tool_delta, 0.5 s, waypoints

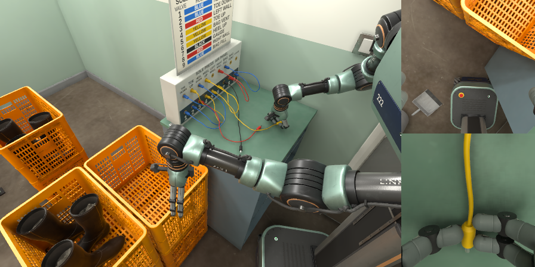R 385 820 854, 20 95 22, -52 -9 85, 8, tips 0 -13 130, 12 12 130, -12 12 131. L -71 659 379, 0 100 0, 17 0 99, 126, tips 0 75 145, 12 -74 147, -12 -74 147. Base. Camera 823, -1 72 69, 100 2 0

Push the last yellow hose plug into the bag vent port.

R500499501500500500492t500519486i500484491m500483489 L500500500 B500500500
